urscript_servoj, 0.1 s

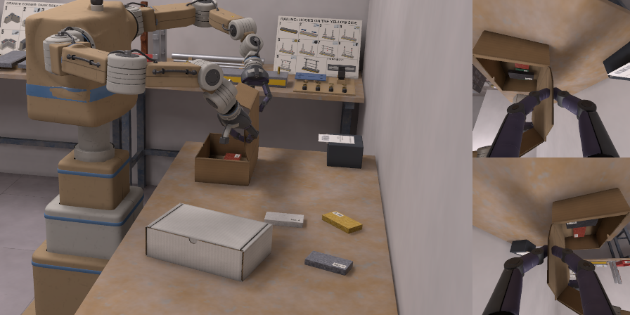R joints 95 43 -97 86 -44 22 -21, 509 -153 158, 19 68 -71, -96 28 0, 0, tips 0 -8 146, 0 6 146. L joints 99 47 -104 93 -38 20 -15, 501 170 159, 24 -66 -71, 94 34 0, 0, tips 0 6 146, 0 -8 146. Torso joints 447. Base. Camera 785 -2033 786, -15 93 -34, 98 17 3
servoj([1.6521, 0.7476, -1.6895, 1.5083, -0.7655, 0.3919, -0.3679]) # right
rq_move(255) # right
set_thumb([0.000, -0.008, 0.146]) # right
set_index([0.000, 0.006, 0.146]) # right
servoj([1.7286, 0.8259, -1.8144, 1.6252, -0.6601, 0.3508, -0.2613]) # left
rq_move(255) # left
set_thumb([0.000, 0.006, 0.146]) # left
set_index([0.000, -0.008, 0.146]) # left
set_torso([0.447])
set_base([0.000, 0.000, 0.0000])

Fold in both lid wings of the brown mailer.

servoj([1.6168, 0.8202, -1.6398, 1.6904, -0.7354, 0.1798, -0.1878]) # right
set_thumb([0.000, 0.008, 0.138]) # right
set_index([0.000, -0.014, 0.135]) # right
servoj([1.7304, 0.8821, -1.8180, 1.7902, -0.6176, 0.1460, -0.0879]) # left
set_thumb([0.000, -0.010, 0.137]) # left
set_index([0.000, 0.015, 0.134]) # left
set_torso([0.448])
set_base([0.000, 0.000, -0.0002])
